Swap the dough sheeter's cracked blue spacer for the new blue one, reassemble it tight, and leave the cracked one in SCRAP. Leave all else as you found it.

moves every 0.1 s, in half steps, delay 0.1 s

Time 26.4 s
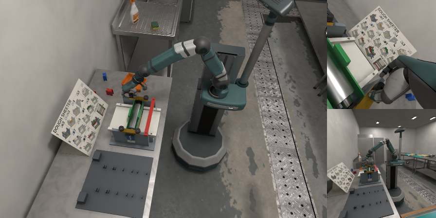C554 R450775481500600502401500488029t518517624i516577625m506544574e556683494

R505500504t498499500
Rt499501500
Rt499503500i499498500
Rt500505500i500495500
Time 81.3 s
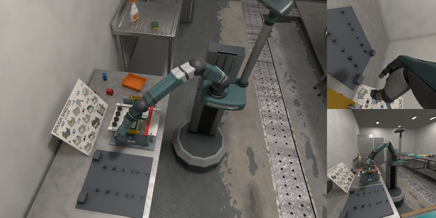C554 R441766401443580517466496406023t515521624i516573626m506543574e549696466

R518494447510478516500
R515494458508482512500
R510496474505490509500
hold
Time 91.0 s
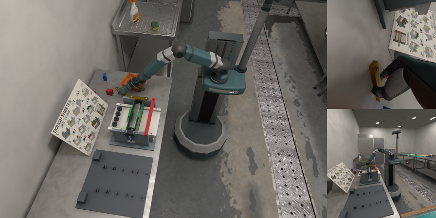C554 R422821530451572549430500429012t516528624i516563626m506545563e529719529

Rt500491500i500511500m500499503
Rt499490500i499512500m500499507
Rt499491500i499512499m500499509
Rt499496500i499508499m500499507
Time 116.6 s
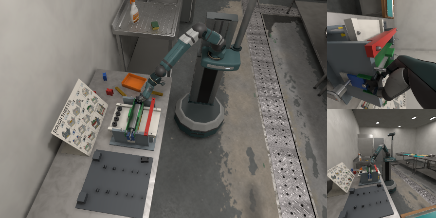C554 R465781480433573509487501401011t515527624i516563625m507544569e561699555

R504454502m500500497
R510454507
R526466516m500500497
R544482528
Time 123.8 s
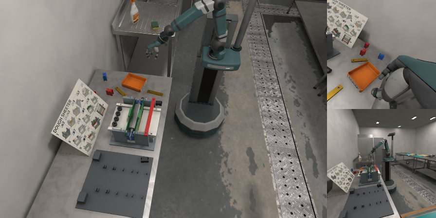C554 R484765565496597475401500513017t515525624i515569625m506544574e591672592

hold
hold
B505500500
B512500500
B522500502
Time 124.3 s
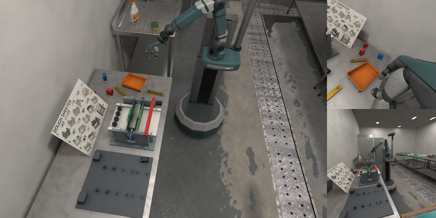C554 R483764565496597475401499514017t515525624i515569625m506544574e591672592

B531500504
B539500505
B547501505
B554501505
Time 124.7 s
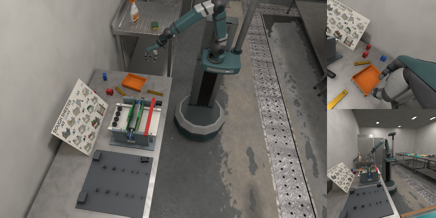C554 R482764554496597475401499514017t515525624i515569625m506544574e589672580

B560501504
B564501502
B568501502
B571501502
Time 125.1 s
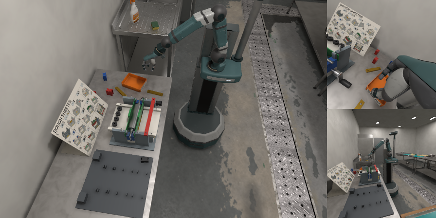C554 R479764528496597475401499513017t515525624i515569625m506544574e586672556

B572501501
B572501500
B572501500
B569500500
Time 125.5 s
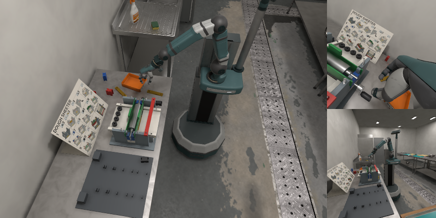C554 R475764501496597475401499512017t515525624i515569625m506544574e582672526

B566500499
B562500500
B557500501
B550500501
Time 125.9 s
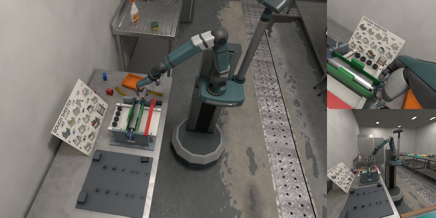C554 R471764469496597475401499512017t515525624i515569625m506544574e578672498

B542500501
B534500501
B526500500
B517500500
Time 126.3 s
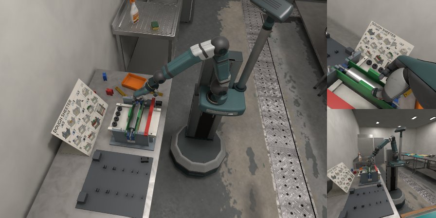C554 R469764450496597475401499512017t515525624i515569625m506544574e576672479

B508500500
hold
hold
R500500500
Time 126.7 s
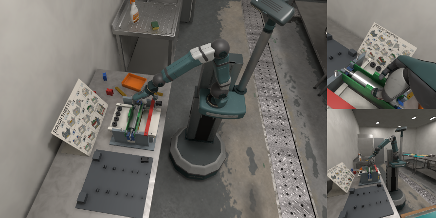C554 R469764446496597475401499512017t515525624i515569625m506544574e575672475

hold
hold
R496514498
R494528494497502501500
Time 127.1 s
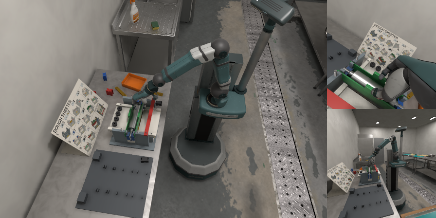C554 R468764446496597475401499512017t515525624i515569625m506544574e575672475

R494534494
R498532499
R500520500
hold
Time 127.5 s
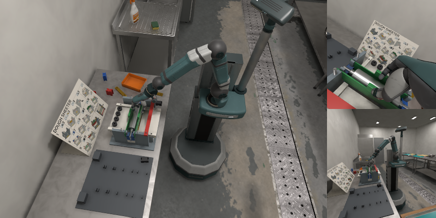C554 R467771445496596474401499513017t515525624i515569625m506544574e572673474

R500502500
hold
R501502503
R501518507
R501536514503500499500t500504500i500496500
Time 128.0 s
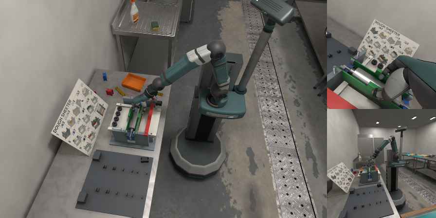C554 R467772445496596474401499513017t515525624i515569625m506544574e571674474

R500540513
R499534506t500504500i500496500
R500520500t500503500i500496500
Rt500503500i500496500
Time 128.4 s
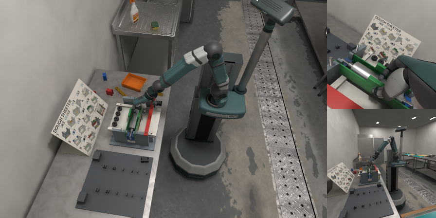C554 R467779448496597475401499513011t515528624i515565625m506544574e567675473

Rt500503500i500496500
Rt499503500i500495500
Rt499503500i500495500
Rt500503500i501495500
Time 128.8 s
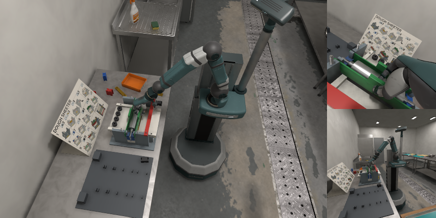C554 R468780447496597475401499513007t516531624i516561625m506544574e566675473

Rt500498500
Rt501502499i501496498m500500499
Rt501507498i501492497m500500497
Rt501511497i501489496
Rm500500497
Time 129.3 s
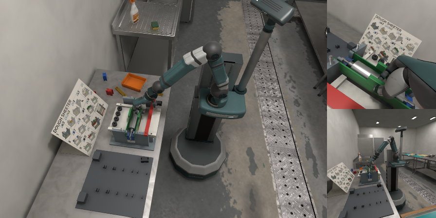C554 R467780447496597475401499513002t515534624i516557625m506544573e566675473

R502490501i502489496m500500497
R502480501m500500497
R502466501m500500497
R500456500m500500497
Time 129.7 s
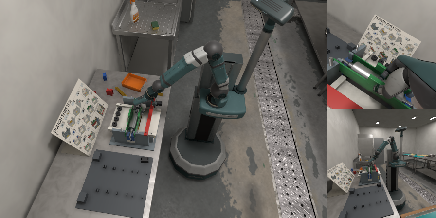C554 R467778448496597475401499513001t515534624i516557625m506544569e567675474

R500448500
R500442500t501510497m500500497
R501438498
R501438498
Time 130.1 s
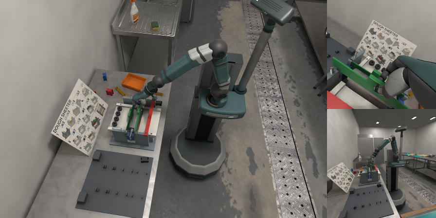C554 R468767448496597475401499513001t515534624i516556625m506544566e573673475

R500444500m500500497
R500454500
R500472500
hold
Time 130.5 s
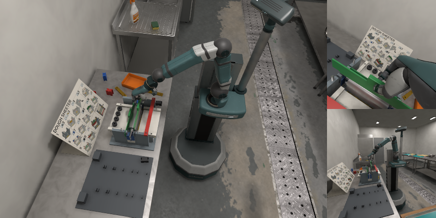C554 R468757448496597475401499513001t515534624i516556625m506544564e578672476

hold
hold
B501500500
B507500500
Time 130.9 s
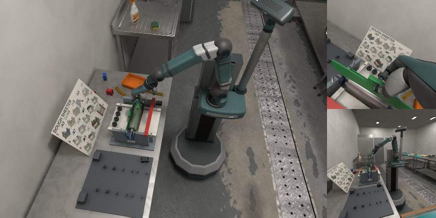C554 R468755448496597475401499513001t515534624i516556625m506544563e579672476

B518500500
R500500496500502500500 B530500500
B541500500
R499500497500500500500 B550500499
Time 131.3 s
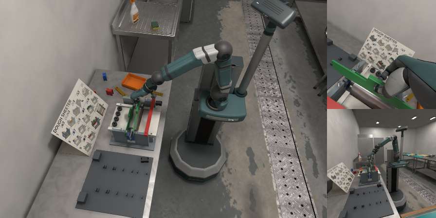C554 R467755441496597475401499513001t515534624i516556625m506544563e578672469

B557500499
B563500499
B567500499
B569500499
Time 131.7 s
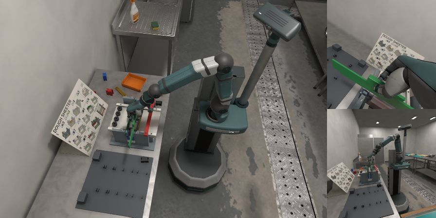C554 R463755415496597475401499514001t515534624i516556625m506544563e575672446

B568500499
B566500499
B561500499
B555500499
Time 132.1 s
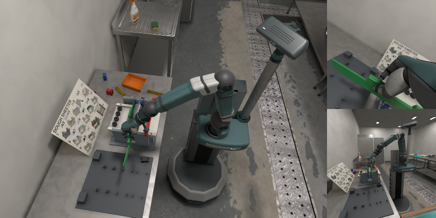C554 R459755387496597475401499514001t515534624i516556625m506544563e571672418

B547500499
B537500499
R501498503 B526500499
B515500500
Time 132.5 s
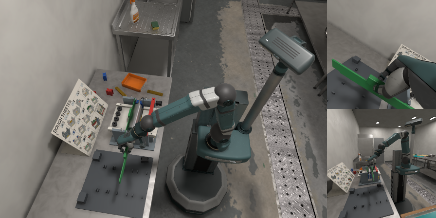C554 R457755369496597475401499514001t515534624i516556625m506544563e569672398

hold
hold
hold
hold
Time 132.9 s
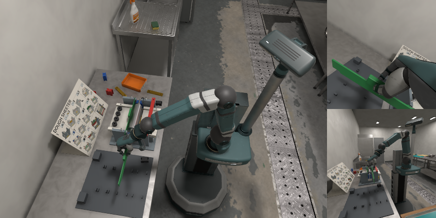C554 R457755367496597475401499514001t515534624i516556625m506544563e568672394

hold
hold
hold
R481512497
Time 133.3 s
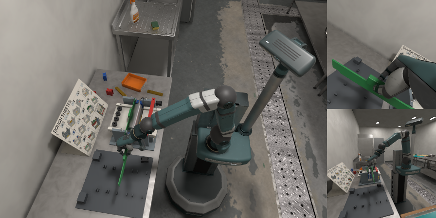C554 R457755367496597475401499514001t515534624i516556625m506544563e568672394

R462526491
R437542487499500497500
R423552484499502497500
R416556483499502497500
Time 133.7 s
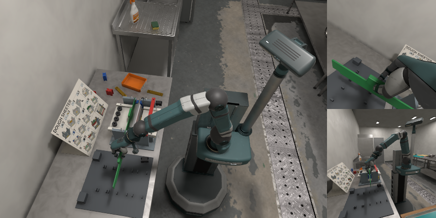C554 R447762365497597475401501514001t515534624i516556625m506544563e559674392

R414558484
R414558484501500498500
R414558484
R416560483498502499500
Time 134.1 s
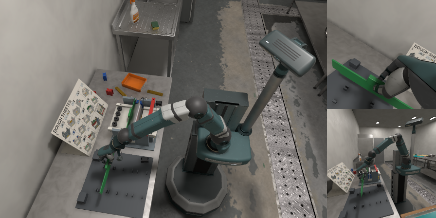C554 R429774361500597475401503515001t515534624i516556625m506544563e539683389

R424566485498502499500
R442576490
R463582494
R481570497
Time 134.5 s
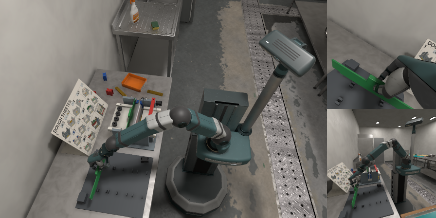C554 R415789358501597475401505515001t515534624i516556625m506544563e523697385

R494550499
R499526502
hold
hold
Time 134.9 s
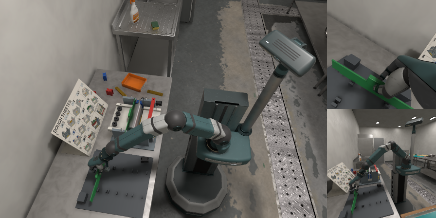C554 R414798358500597474401504515001t515534624i516556625m506544563e518703385

hold
R503506499
R503512499499502502500
R505512498
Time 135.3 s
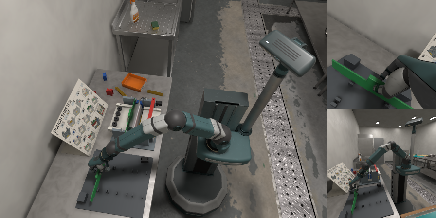C554 R414799358500597474401504516001t515534624i516556625m506544563e518703385

R504506500500500500500
R500504500
R493504501
R497504501
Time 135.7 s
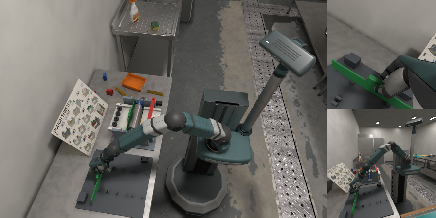C554 R414801358499597474401504516001t515534624i516556625m506544563e518703384

R506502501
R503500499
R496502500
R497504501
